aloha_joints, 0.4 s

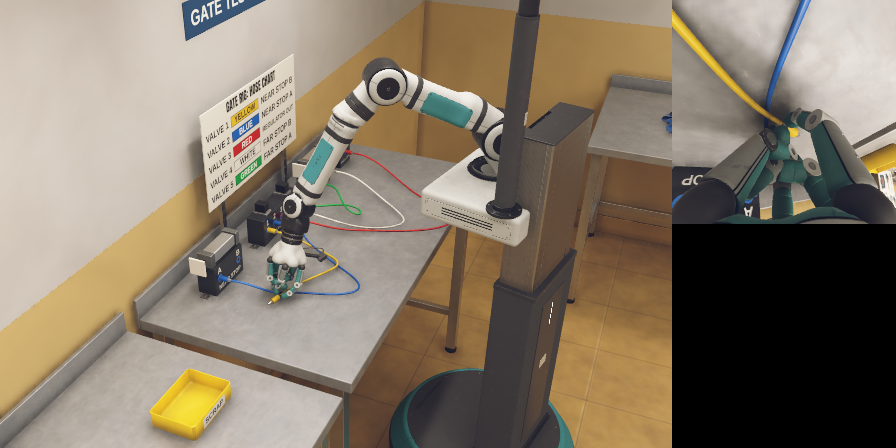R joints -45 56 96 -129 -18 90, 445 474 871, 2 36 -93, 4 93 36, 25, tips 0 25 105, 14 -4 147, -16 -19 77, 4 -11 123, -14 -4 146. Torso joints 812. Base. Camera -715 1765 2131, 51 -69 -52, -80 -60 0
[-0.787, 0.972, 1.680, -2.260, -0.321, 1.579, 0.16, 0.000, 0.025, 0.105, 0.014, -0.004, 0.147, -0.016, -0.019, 0.077, 0.004, -0.011, 0.123, -0.014, -0.004, 0.146, 0.812, 0.000, 0.000, 0.000]

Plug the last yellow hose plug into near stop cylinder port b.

[-0.793, 0.989, 1.663, -2.256, -0.318, 1.580, 0.20, 0.000, 0.028, 0.100, 0.014, -0.004, 0.147, -0.012, -0.017, 0.093, 0.013, -0.018, 0.108, -0.014, -0.005, 0.146, 0.812, 0.000, 0.000, 0.000]
